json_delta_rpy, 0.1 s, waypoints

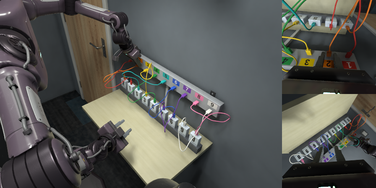R 362 -206 167, 74 57 -35, -32 76 57, 36. L 595 151 219, 47 11 -88, -21 98 1, 28. Base. Camera 171 -727 796, 35 69 -63, 89 -45 0

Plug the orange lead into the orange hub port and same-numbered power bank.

{"right": {"position": {"x": 0.5, "y": 0.0, "z": -0.2}, "rotation": {"roll": -0.2, "pitch": 0.0, "yaw": 0.0}}, "left": {"position": {"x": -4.8, "y": -1.0, "z": 10.7}, "rotation": {"roll": 0.0, "pitch": -0.5, "yaw": -0.4}}, "base": {"forward": 0.2, "left": -0.6, "turn_left": 0.0}}
